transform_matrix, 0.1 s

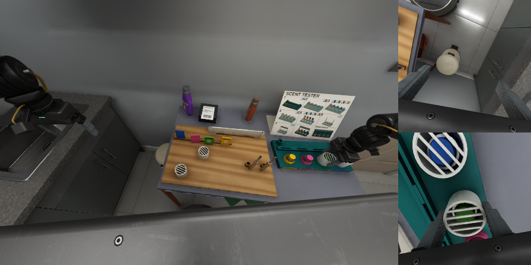R 356 -693 69, 0 0 -100, -98 20 0, 57. L 414 395 337, 0 0 -100, 4 100 0, 110. Base. Camera 122 -5 711, 57 -4 -82, -8 -100 0
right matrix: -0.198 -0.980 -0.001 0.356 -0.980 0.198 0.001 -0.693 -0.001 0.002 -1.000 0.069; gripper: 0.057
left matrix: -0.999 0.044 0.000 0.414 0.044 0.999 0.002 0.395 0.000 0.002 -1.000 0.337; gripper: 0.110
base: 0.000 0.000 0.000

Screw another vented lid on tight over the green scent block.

right matrix: -0.688 -0.726 -0.001 0.356 -0.726 0.688 0.002 -0.693 -0.001 0.002 -1.000 0.067; gripper: 0.048
left matrix: -0.999 0.044 0.000 0.415 0.044 0.999 0.002 0.395 0.000 0.002 -1.000 0.337
